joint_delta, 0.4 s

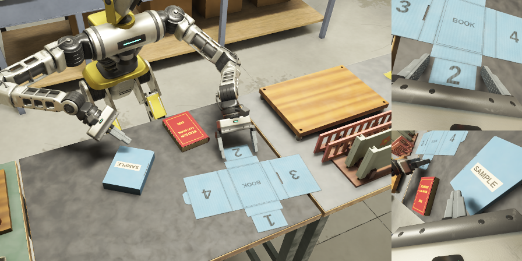R joints 79 81 -79 127 -99 37 39, 459 -209 881, 62 53 -58, 34 -85 -41, 0. L joints 63 25 -53 80 -139 65 25, 662 114 819, 68 -22 -69, -31 -95 0, 110. Torso joints 253. Base. Camera 1309 -518 1804, -58 40 -70, 55 83 2

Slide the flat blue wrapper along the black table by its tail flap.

R500499500499500500500500 L493501499498498490500484 B500500500
